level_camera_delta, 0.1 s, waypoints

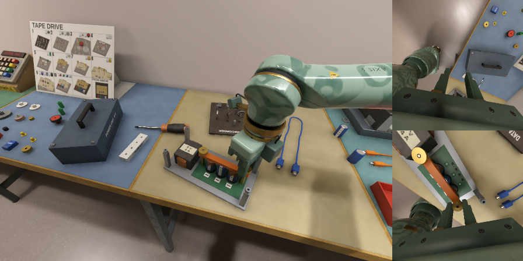R 119 334 229, 0 100 0, 77 0 63, 22. L -361 131 236, 0 100 0, 0 0 100, 36. Base. Head 0 43. Camera 1255, 0 68 73, 100 0 0

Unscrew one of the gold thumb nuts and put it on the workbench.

R500500501500420500493 L500500500 B500500500 E497501
